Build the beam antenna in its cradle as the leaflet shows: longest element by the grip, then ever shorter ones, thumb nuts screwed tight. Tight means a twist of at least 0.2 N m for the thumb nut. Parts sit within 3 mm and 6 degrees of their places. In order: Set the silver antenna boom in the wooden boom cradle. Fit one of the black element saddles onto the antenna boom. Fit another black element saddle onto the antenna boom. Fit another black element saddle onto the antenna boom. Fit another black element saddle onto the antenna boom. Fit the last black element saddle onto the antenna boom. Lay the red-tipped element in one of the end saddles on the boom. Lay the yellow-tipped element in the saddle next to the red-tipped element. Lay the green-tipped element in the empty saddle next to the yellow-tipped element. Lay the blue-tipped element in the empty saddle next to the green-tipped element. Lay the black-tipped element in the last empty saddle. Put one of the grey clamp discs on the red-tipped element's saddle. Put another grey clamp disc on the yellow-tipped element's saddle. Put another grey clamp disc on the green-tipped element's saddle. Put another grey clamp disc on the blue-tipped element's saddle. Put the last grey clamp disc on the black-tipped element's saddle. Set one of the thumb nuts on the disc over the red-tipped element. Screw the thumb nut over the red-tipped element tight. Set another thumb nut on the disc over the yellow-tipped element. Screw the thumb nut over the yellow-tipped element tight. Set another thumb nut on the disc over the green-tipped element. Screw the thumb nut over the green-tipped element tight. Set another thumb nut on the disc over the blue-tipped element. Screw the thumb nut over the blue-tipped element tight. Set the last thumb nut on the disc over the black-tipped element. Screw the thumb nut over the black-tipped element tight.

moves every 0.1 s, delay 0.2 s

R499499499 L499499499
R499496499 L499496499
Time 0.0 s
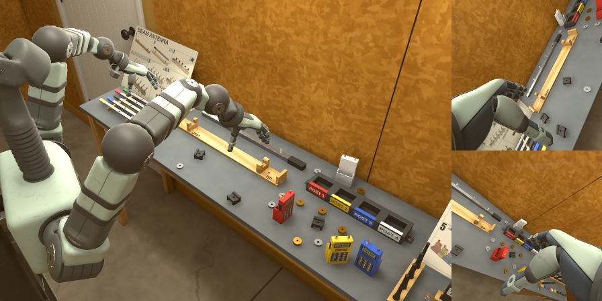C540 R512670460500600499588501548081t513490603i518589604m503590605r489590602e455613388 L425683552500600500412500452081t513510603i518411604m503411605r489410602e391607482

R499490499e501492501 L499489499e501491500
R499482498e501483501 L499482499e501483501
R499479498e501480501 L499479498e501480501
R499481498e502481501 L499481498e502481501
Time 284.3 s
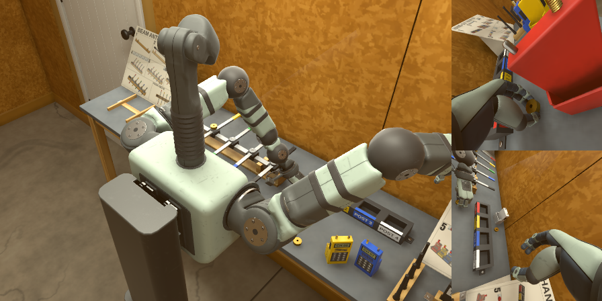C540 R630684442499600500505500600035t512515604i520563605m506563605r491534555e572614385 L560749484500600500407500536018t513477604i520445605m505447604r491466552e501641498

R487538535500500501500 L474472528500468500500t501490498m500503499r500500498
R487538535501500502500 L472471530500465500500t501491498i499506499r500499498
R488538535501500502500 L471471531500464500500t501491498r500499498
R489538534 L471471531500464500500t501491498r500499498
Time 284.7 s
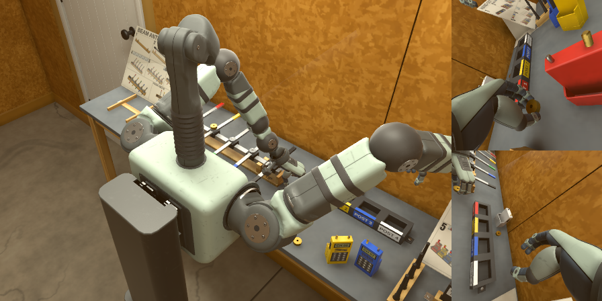C540 R626699456497600499505501600035t512515604i520563605m506563605r491534555e577620397 L551738494501600499400500497019t512478604i520445605m505447604r491466550e492626498

R488538534501500501500 L471474532500464501500t501493498m500502499r500499498
R488538535501500502500 L471479533500463501500t501494499i500505499
R488538535500500502500 L471487533500462501500i500504499m500501500r500499499
R488539535500500502500 L470494533500462501500t501494499
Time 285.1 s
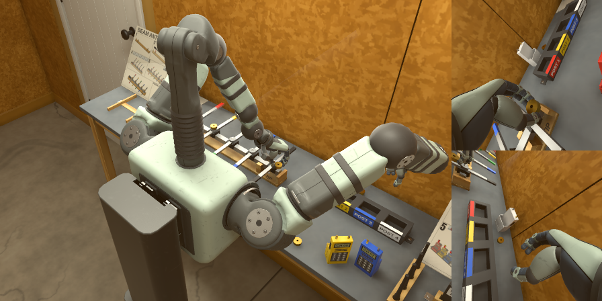C540 R622716471494600500505500600035t512515604i520563605m506563605r491534555e581632409 L539727508501600499417500445020t513478604i520445606m505447604r491465548e485615492

R489538535 L470498533500462501500
R489537534501500501500 L470499534501462500500t500495499r500500501
R490529527501500501500 L470500533501463500500
R492521519 L470500533500462501500t500496499
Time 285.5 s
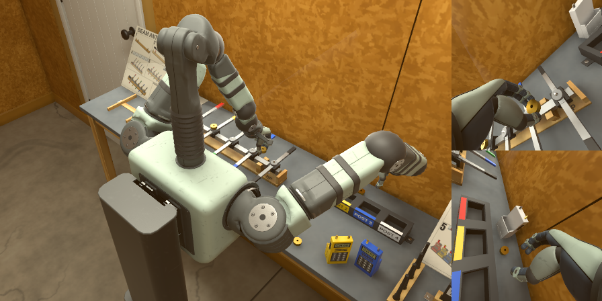C540 R617734487491600500505501600035t512515604i520563605m506563605r491534555e583648421 L526724523501600499461500408020t513478604i520445606m505446605r491464547e486615490

R495510510 L470500532500462500500r500501501
R497503502 L470500532500463500500t501497499i499503499m500501500
L471499531500464501500r500501502
L473501529500466501500t501495499i499503499
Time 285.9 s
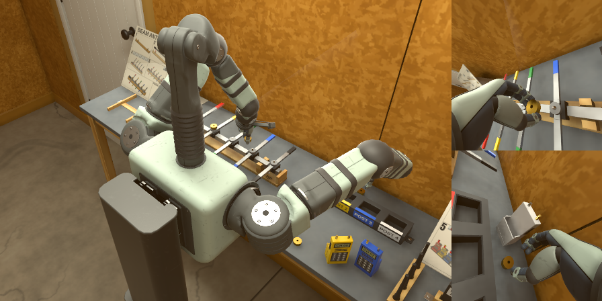C540 R615742494490599500505500600035t512515604i520563605m506563605r491534555e582654425 L513724538501600500518500402021t513479604i520445606m505446605r491464548e487618494

L481507521500476500500t501493499i499504499m500501499r500500501
R499499499500500501500 L489512512501487500500t501492499i499505499m500502499r500499499
L494508504501494500500r500499498
L498502500t500492498i500507498m500504499
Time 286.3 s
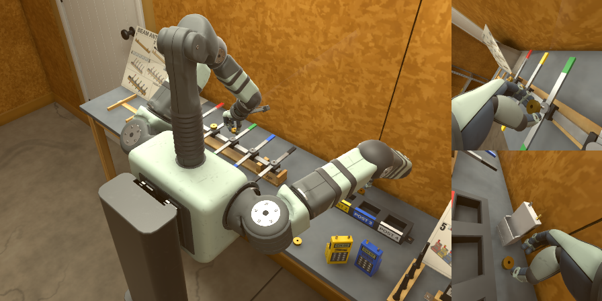C540 R615742494489599500505500600035t512515604i520563605m506563605r491534555e583654425 L504727550501600500559499419020t513478604i520445606m505446605r491465550e488625501

R498498499 Lt500494498i500506498m500503499r500500498
Lt500495499i500505499m500502500r500500499
Lm500501500r500500501
hold
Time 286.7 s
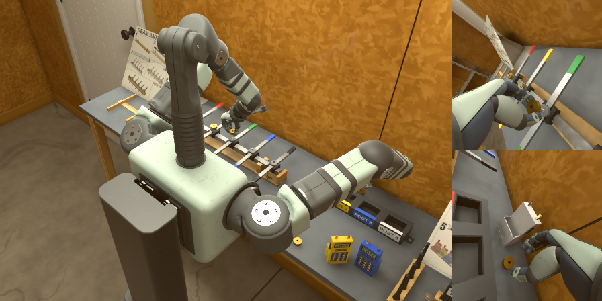C540 R615742494489599501505500600035t512515604i520563605m506563605r491534555e583654425 L503728550501600500560500420020t513479604i520446605m505447605r491464548e488625502

hold
Lt501495499i499504499r500501501
R498498500 L499499498r500501501
Lr500501501
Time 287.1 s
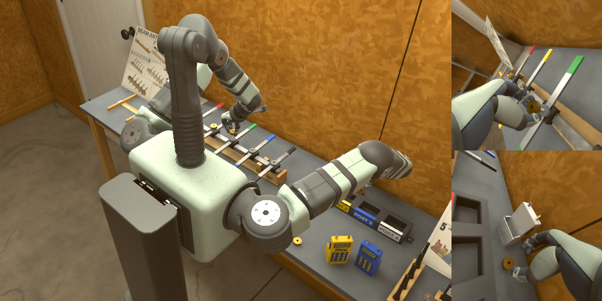C540 R615742494489599500505500600035t512515604i520563605m506563605r491534555e583655425 L503728550501600500560500420020t513479604i520445606m505447605r491465549e488625501

Lt501496499i499503499r500500501
R499499499 L499500500m500501500r500500501
L499501500t500497499r500500502
L498503501501500501500t500495499
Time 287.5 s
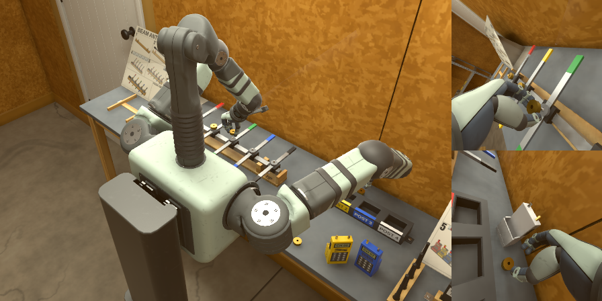C540 R615742494489599501505500600035t512515604i520563605m506563605r491534555e583654425 L503728550501600500560500420021t513479604i520445606m505447605r491465550e488625501

L497506501i500504499
L498509500501500501500t500494499m500501499r500500499
L499509499
L499507499
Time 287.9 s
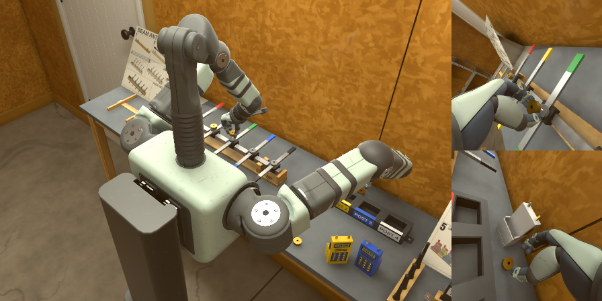C540 R615742494489599501505500600035t512515604i520563605m506563605r491534555e583654425 L503732550499600501560502420020t513479604i520445606m505447605r491465551e490628502

L499505499
hold
hold
Lt502494499i499504499r500500499
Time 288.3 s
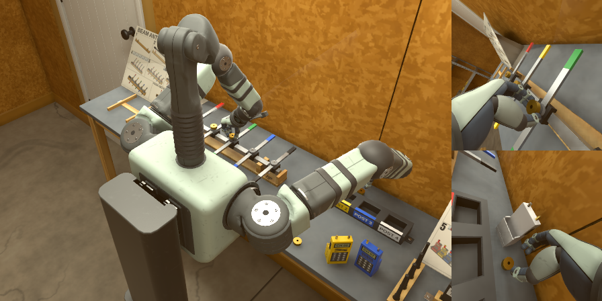C540 R615742494489599501505500600035t512515604i520563605m506563605r491534555e583654425 L503733550499600502560502420020t512479604i521445606m505447605r491465551e491630502

hold
L499500500500513499500
L499500500500536499500
L498500500500551499500
L498501500500553499500
